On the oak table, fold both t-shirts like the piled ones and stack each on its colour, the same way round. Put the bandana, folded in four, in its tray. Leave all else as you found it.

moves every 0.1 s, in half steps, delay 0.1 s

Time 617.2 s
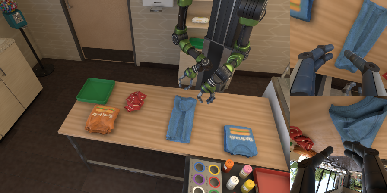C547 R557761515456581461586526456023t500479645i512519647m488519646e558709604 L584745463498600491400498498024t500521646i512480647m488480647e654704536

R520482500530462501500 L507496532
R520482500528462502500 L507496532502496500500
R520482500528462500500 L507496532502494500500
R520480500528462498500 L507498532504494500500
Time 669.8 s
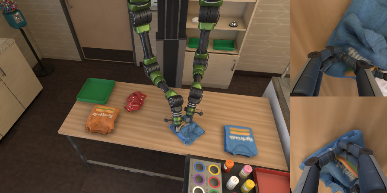C547 R536792440500600500492500600000t500499639i512507645m488506644e498730535 L561792457500600500452500412000t500499641i512500643m488502643e593736556

R493504539500508500500 L504504526500510500500
R494504543500508500500 L506504528500510498500m500517490
R496504543500508500500 L507506530502510500500
R496504543502510500500 L506504528502510500500
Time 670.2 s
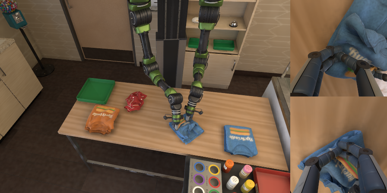C547 R536792445500600499496501600000t500499639i512507645m488505644e497732540 L562792460500600499448499414000t500499641i512500643m488503643e594737559

R496504543502510500500 L506504528502510500500
R498504542502510500500 L506506528502510500500
R498504544500510500500 L507506530500510498500
R498504544500508502500 L507504530500510498500
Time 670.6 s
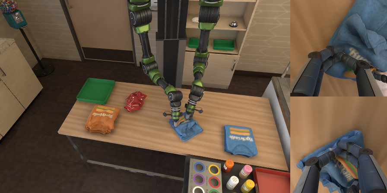C547 R535792451500600500502500600000t500499639i512507645m488505644e495734546 L563792464500600500443500418000t500498641i512501643m488503643e595737563

R500504546500508502500 L507504532500510500500
R500506546502510500500 L507504532502510500500
R502506546502510500500 L507504530502510500500
R502504546500510500500 L507504530502510500500
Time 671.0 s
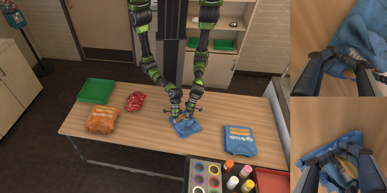C547 R535792458500600499507501600000t500499639i512507645m488505644e493735550 L564792469500600499439500421000t500498641i512501643m488503643e596737567

R502504548500510500500 L509506531500510500500
R502504550500510500500 L509504531500512500500
R505504552502510500500 L509504533500512500500
R505506552502510502500 L511504533502512498500
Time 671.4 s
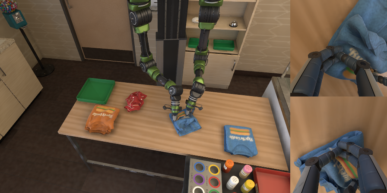C547 R536792465500600499512501599000t500499639i512507645m488505644e491736555 L565792473500600499434499425000t500498641i512501643m488503643e596736571

R505504552502512500500 L511504533502510498500
R505506554500512500500 L511504531502510500500
R505504554500512500500 L511504533502510500500
R507506556500510500500 L511504533500512500500
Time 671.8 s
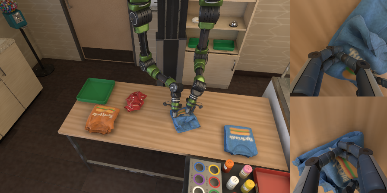C547 R537792471500600499518501598000t500500639i512507645m488505644e489736558 L566792477500600500431500428000t500498641i512501643m488503643e597736573

R507504554500510502500 L513504533500512500500
R507504554502510502500 L513504533500510500500
R507504554502510500500 L513504533502510500500
R509504551502510500500 L511504533502508498500
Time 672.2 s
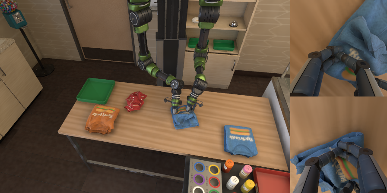C547 R538792480500600499524501597000t500500639i512507645m488505644e486737563 L569792482500600499426499433000t500498641i512501643m488503643e598735579

R509506551500508500500 L511504533502508498500
R508506549500508500500 L511504531500508498500
R508504547500508500500 L511504531500508500500
R508506545500508500500 L511504531500508500500
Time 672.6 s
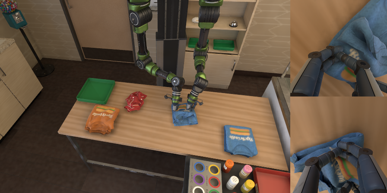C547 R540792486500600499528501596000t500500639i512507645m488505644e485737565 L570792486500600500423500436000t500498641i512501643m488503643e598734582

R508504545502508500500 L511504531500508500500
R510504545502506500500 L511504531
R510504545502506500500 L511504531502506500500
R510506543500506502500 L511504531502506500500
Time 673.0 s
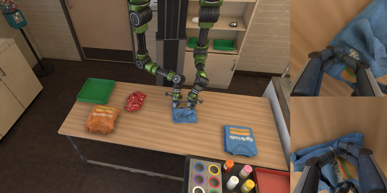C547 R541792494500600499532500595000t500500639i512507645m488505644e482737567 L572792490500600499421500439000t500498641i512501643m488503643e598733587

R508506543500506502500 L511504531502506500500
R510506543500506500500 L511504531500506500500
R508504543502506500500 L511504531500506500500
R510504541502506500500 L509504531500506498500
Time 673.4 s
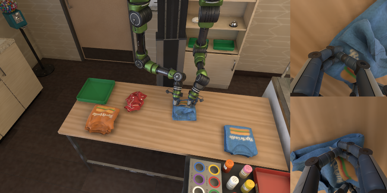C547 R543792500500600499535501594000t500500639i512507645m488505644e480737569 L573792495500600499419499441000t500498641i512501643m488503643e598732591

R510504541502506500500 L509504531502506498500
R511506539500506500500 L511504529
R511506539 L511504529502504500500
R511506539500504500500 L511504529500504500500
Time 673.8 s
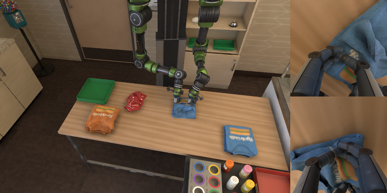C547 R545792505500600499537500593000t500500639i512507645m488505644e479737569 L574792498500600500418500443000t500498641i512501643m488503643e598731594

R509504537 L509504529500504500500
R506504528 L506504524
hold
hold
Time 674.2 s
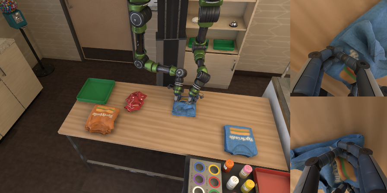C547 R546792510500600499539501592000t500500639i512507645m488505644e478736569 L576792502500600499416500445000t500498641i512501643m488503643e597729598

hold
hold
hold
B500502500
B501508500
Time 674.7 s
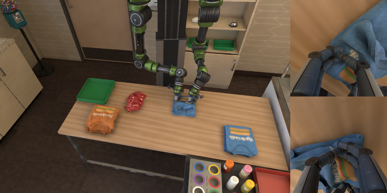C547 R546792510500600499539500592000t500500639i512507645m488505644e478736569 L576792502500600499416500445000t500498641i512501643m488503643e597729598

B503517500
B506527500
R510506499500502502500 B507537500
B509545500
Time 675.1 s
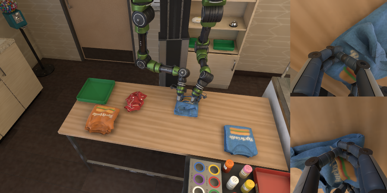C547 R556792508500600500539500592000t500500639i512507645m488505644e489736567 L586792500500600500416500445000t500498641i512501643m488503643e608729595

B510552500
B511557500
B511561500
B512564500
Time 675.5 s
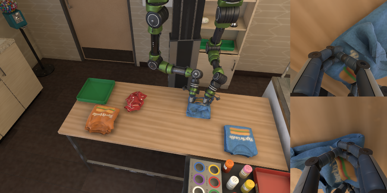C547 R581792502500600500539500592000t500500639i512507645m488505644e513736561 L610792495500600500416500445000t500498641i512501643m488503643e632729590

B513566500
B513566500
B512565500
L502504500 B512562500
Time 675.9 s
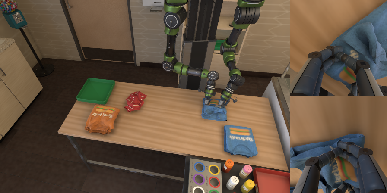C547 R605792496500600500539500592000t500500639i512507645m488505644e534736556 L635792489500600500416500445000t500498641i512501643m488503643e653729585

B511558500
B510552500
B509545500
B507537500
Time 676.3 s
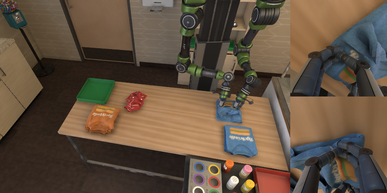C547 R632792490499600500539501592000t500500639i512507645m488505644e564736549 L661792483500600500416499445000t500498641i512501643m488503643e682729578

B505529500
R496504502 B504519500
B502509500
hold
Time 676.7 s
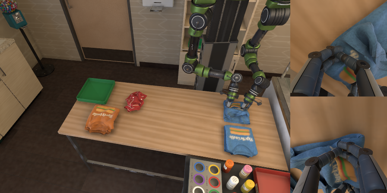C547 R641792488499600500539501592000t500500639i512507645m488505644e572736547 L670792480500600500416499445000t500498641i512501643m488503643e691729576

hold
hold
hold
R502500500 L502500500
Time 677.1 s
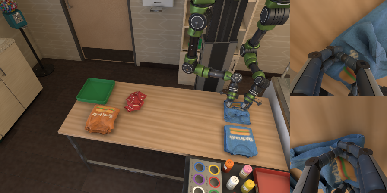C547 R640792488500600500539500592000t500500639i512507645m488505644e572736547 L670792481500600500416500445000t500498641i512501643m488503643e691729576

hold
hold
Rt500514492i500481491m500484492 L498498500
R498500500t500503499i500491496m500494497 L500494502
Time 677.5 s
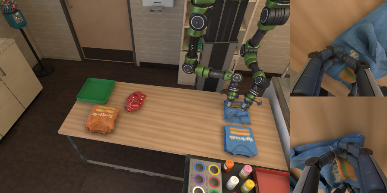C547 R640792488500600500539500592000t500500639i512507645m488505644e573737547 L670792480500600500416500445000t500498641i512501643m488503643e691729576

Rt500490505i500503501m500505501 L500488502
R498498500t500485506i500508501m500510502 L500484502
R498496502t500481506i500510501m500512502 L500480500500498500500
R498494502t500485504i500510502m500511502 L500478500
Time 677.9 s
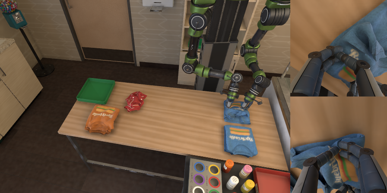C547 R640791488500600500539500592007t500488644i512512645m488512646e572736547 L670790481500600500417500445000t500498641i512501643m488503643e691729576

R498494502t500487503i500509502m500510502 L500472500500496500500
R498490500t500491502i500507501 L500464498500494500500
R500482500500498500500m500505501 L499456494500492500500t500487492i500510495m500510494
R498472498t500500499i500501500m500501500 L499450490500490500500t500501500i500498500m500497500
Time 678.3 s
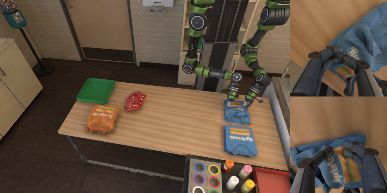C547 R640790488500600500539500592027t500476647i512519647m488520647e572736547 L670785480500600500418500443000t500498641i512501643m488503643e691729576

R498456496500496500500t500511497i500493499m500493498 L499446486500486500500t500513504i500489503m500486503
R497444492500496500500t500519493i500487496m500486495 L499448484500484500500i500491503m500489503
R497436490500496500500t500524489i500482493m500481493 L499456484500484500500t500514505i500490503m500488503
R497434486500494500500t500497502i500503501m500503501 L496466482500486500500t500511504
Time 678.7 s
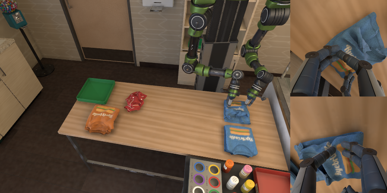C547 R640783487500600500538500593005t500489642i512512645m488511644e572736547 L670777478500600500422500437000t500507643i512492646m488494645e691730575

R495442484500494500500 L496478478500486500500t500505501i500496500m500495501
R494454482500494500500m500510504 L496488474500486500500t500503500i500497500m500497500
R494472478500494500500 L495496470500486500500
R492484473500494500500i500501500 L495500464500486500500i500498500m500498500
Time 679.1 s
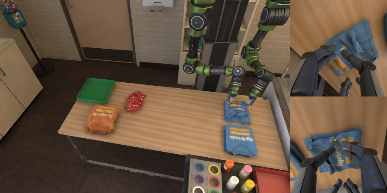C547 R639775485500600500535500594016t500483645i512516646m488516646e574737547 L669774475500600500427500431011t500515645i512487647m488487647e692731572

R489492465500492500500 L492500459500484500500t500501500
R488496455500492500500m500499500 L492500455500484500500t500501500
R485498447500492500500 L492500451500484500500
R485498439500490500500t500501500 L491500449500484500500t500501500i500499500m500499500
